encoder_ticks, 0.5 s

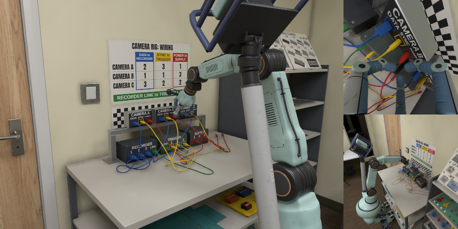R joints 5 0 91 2 39 59, 582 -42 1044, 60 -4 -80, 34 -89 30, 18, tips 0 -18 132, 14 8 132, -15 8 132. Torso joints 91. Base. Camera -403 773 1296, 77 -61 -20, -62 -79 0
2101,2045,3087,2069,2496,2720,18,0,-18,132,14,8,132,-15,8,132,91,0,0,2048

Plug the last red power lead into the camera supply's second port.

2104,2024,3101,2071,2504,2717,18,0,-17,132,15,8,132,-16,8,133,91,0,0,2048
